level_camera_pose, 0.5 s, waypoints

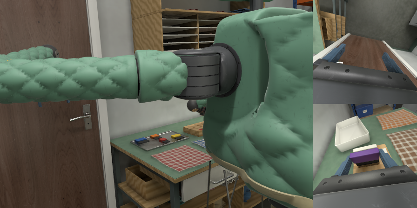R 383 441 1776, 74 42 52, 58 0 -82, 79. L -466 187 1116, 0 100 0, -83 0 -56, 110. Base. Camera 1346, -1 19 98, 100 6 0
R596610694574542552558500418079 L383547529500600500417500444110 B500500500

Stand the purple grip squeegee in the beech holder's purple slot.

R596611694574542552558500418069
